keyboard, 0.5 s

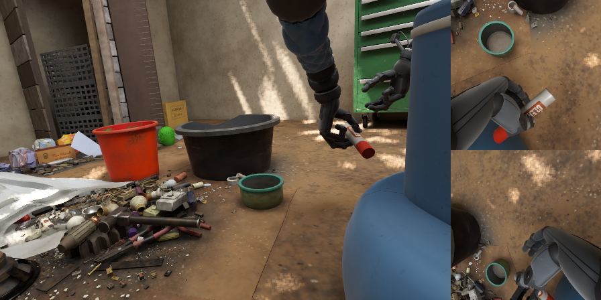R 441 77 822, -91 41 4, 40 88 27, 44, tips 17 16 123, 26 76 124, 6 77 125, -13 40 66. L 340 168 719, 81 58 -1, 56 -79 -25, 23, tips 17 -28 123, 25 -68 124, 6 -68 124, -14 -43 56. Camera 398, -2 24 97, 99 10 0

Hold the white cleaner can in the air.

L> d38 r49 w51 i1 q6 l9 x15
